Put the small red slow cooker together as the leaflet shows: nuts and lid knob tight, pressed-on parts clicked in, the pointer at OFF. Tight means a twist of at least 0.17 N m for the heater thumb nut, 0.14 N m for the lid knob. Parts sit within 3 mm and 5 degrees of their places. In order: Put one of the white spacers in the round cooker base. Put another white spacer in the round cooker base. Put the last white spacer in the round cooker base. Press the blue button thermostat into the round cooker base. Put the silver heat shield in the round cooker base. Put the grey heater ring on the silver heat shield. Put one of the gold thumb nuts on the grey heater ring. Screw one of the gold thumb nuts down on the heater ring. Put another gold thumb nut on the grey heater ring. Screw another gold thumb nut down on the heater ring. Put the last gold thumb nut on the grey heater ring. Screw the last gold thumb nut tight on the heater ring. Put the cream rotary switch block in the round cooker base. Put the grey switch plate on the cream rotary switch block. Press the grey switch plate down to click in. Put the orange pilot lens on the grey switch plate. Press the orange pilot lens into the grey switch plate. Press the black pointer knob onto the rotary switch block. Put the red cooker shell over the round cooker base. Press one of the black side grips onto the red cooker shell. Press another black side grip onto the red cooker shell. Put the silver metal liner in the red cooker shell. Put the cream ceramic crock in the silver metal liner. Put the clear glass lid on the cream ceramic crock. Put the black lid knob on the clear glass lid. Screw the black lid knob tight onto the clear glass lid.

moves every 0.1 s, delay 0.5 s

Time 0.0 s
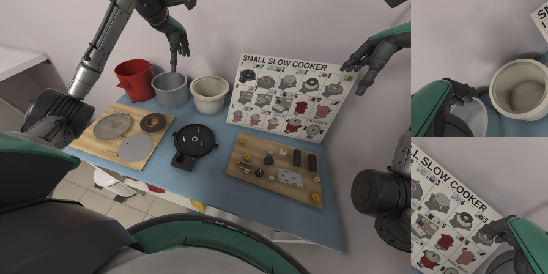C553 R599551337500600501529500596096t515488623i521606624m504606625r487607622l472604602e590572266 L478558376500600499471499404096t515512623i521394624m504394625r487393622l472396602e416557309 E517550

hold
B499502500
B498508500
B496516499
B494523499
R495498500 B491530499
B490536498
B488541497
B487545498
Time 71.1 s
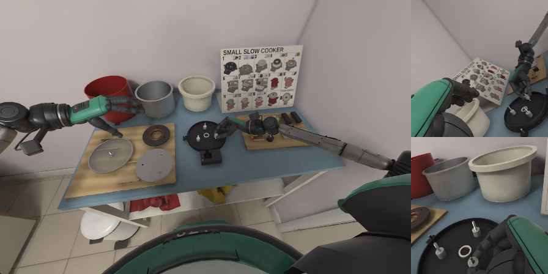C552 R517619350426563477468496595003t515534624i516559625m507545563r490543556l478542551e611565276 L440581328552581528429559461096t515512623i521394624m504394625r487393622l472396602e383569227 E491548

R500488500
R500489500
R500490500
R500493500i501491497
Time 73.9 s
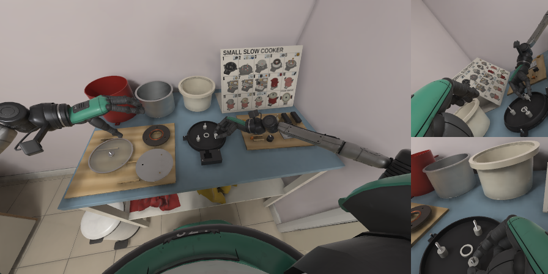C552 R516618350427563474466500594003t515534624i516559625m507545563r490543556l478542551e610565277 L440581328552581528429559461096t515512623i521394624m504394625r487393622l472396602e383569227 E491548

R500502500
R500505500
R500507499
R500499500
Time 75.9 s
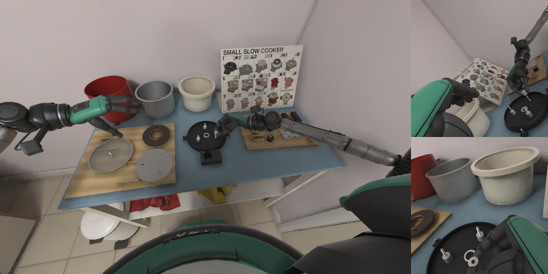C552 R516612349426562474466500594003t515534624i516559625m507545564r490543557l478542552e612562277 L440581328552581528429559461096t515512623i521394624m504394625r487393622l472396602e383569227 E491548

R500502500t501508498
R500504500
R500505500501500500500i501492498
R501506500
R501506500t501509498
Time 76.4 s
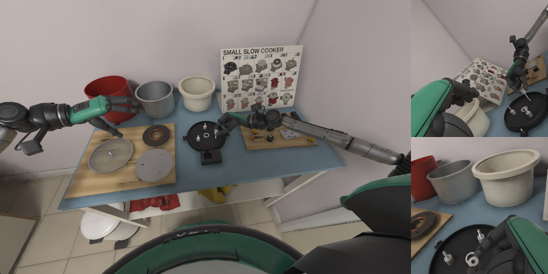C552 R516611349426562474466500594003t516534624i516559625m507545563r490543556l478542551e612562276 L440581328552581528429559461096t515512623i521394624m504394625r487393622l472396602e383569227 E491548

R500505500i502491497
R499505500
R499506500
R500506500
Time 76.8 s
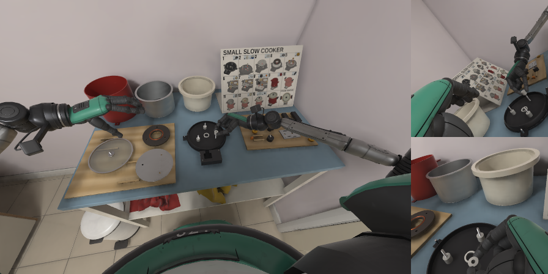C552 R517614350426563474466499594003t516534624i516559625m507545563r490543556l478542551e612563276 L440581328552581528429559461096t515512623i521394624m504394625r487393622l472396602e383569227 E491548

R500505500
R500505500
R500505500
R500505500
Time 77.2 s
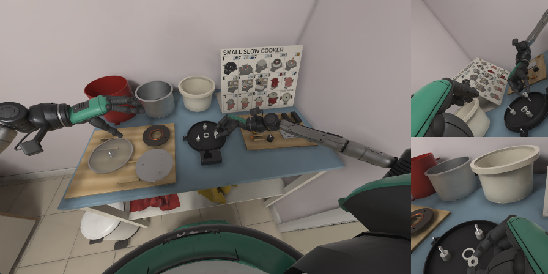C552 R516616350426563474466499594003t516534624i516559625m507545563r490543556l478542551e611565276 L440581328552581528429559461096t515512623i521394624m504394625r487393622l472396602e383569227 E491548

R500499500
hold
hold
hold
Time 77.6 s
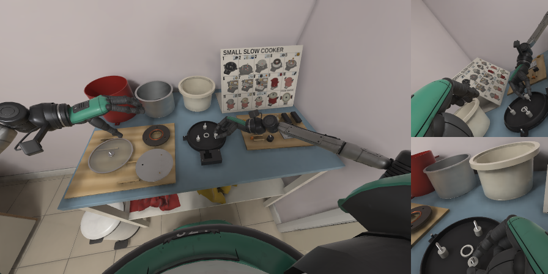C552 R516618350426563474466499594003t516534624i517559625m507545563r490543556l478542551e610566276 L440581328552581528429559461096t515512623i521394624m504394625r487393622l472396602e383569227 E491548

hold
hold
R500501499
R500503499
